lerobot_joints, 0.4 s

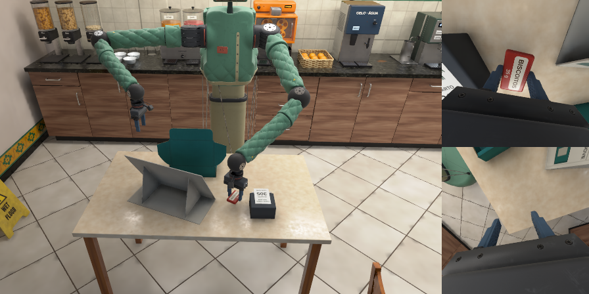R joints 96 85 -118 124 77 -71 -38, 545 -507 262, 0 0 -100, 98 -20 0, 65. L joints 69 16 -97 63 77 -68 19, 899 22 59, 0 -1 -100, -52 -86 0, 51. Torso joints 904. Base. Camera 2132 -44 1136, -84 -1 -54, -1 100 1
{"right_j1.pos": 96.2, "right_j2.pos": 85.1, "right_j3.pos": -118.3, "right_j4.pos": 123.5, "right_j5.pos": 77.1, "right_j6.pos": -71.0, "right_j7.pos": -38.0, "right_grip.pos": 59, "left_j1.pos": 69.1, "left_j2.pos": 16.4, "left_j3.pos": -97.5, "left_j4.pos": 62.8, "left_j5.pos": 77.3, "left_j6.pos": -68.4, "left_j7.pos": 18.9, "left_grip.pos": 46, "t1.pos": 903.8, "forward.pos": 0.0, "left.pos": 0.0, "turn_left.pos": 0.0}

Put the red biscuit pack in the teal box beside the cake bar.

{"right_j1.pos": 96.2, "right_j2.pos": 85.1, "right_j3.pos": -118.3, "right_j4.pos": 123.5, "right_j5.pos": 77.1, "right_j6.pos": -71.0, "right_j7.pos": -38.0, "right_grip.pos": 59, "left_j1.pos": 72.7, "left_j2.pos": 25.8, "left_j3.pos": -99.1, "left_j4.pos": 84.0, "left_j5.pos": 75.3, "left_j6.pos": -71.7, "left_j7.pos": 33.7, "left_grip.pos": 43, "t1.pos": 903.9, "forward.pos": 0.0, "left.pos": 0.0, "turn_left.pos": 0.0}
